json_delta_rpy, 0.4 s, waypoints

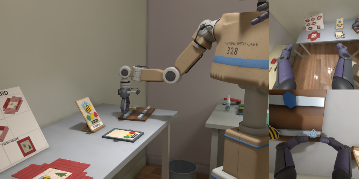R 318 -617 39, 0 0 -100, 73 68 0, 28, tips 0 -23 130, 0 22 131. L 347 236 537, 67 -58 -46, -71 -67 -21, 126, tips 0 75 146, 0 -74 147. Base. Camera 1108 801 484, -51 -84 -19, -86 52 0

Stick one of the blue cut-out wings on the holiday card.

{"right": {"position": {"x": -1.6, "y": -1.2, "z": -17.3}, "thumb": {"thumb_x": 0.0, "thumb_y": 0.1, "thumb_z": 0.0}, "index": {"index_x": 0.0, "index_y": 0.1, "index_z": -0.1}}, "left": {"position": {"x": -0.1, "y": -0.1, "z": 0.0}, "rotation": {"roll": 0.0, "pitch": -0.1, "yaw": 0.0}}, "base": {"forward": 0.0, "left": 0.1, "turn_left": 0.0}}
